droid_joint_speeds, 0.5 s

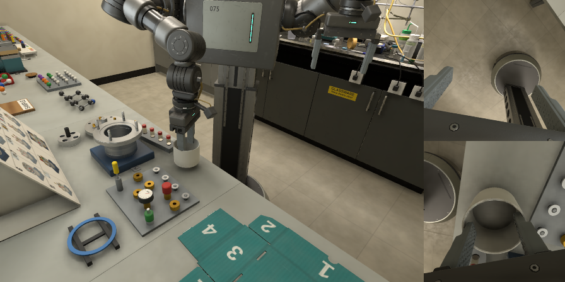R joints 101 0 -116 84 -65 14 -91, 537 -34 77, 0 0 -100, 100 -8 0, 53. L joints -26 139 40 121 -67 37 157, 425 345 323, 0 0 -100, 0 -100 0, 110. Torso joints 753. Base. Camera 1168 205 517, -82 -21 -53, -26 96 3

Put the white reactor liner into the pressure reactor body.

[0.37, 0.29, 0.14, 0.23, -0.20, 0.26, 0.01, 0.48, 0.00, 0.00, 0.00, 0.00, 0.00, 0.00, 0.00, 0.00, 0.000, 0.000, 0.000, 0.000]
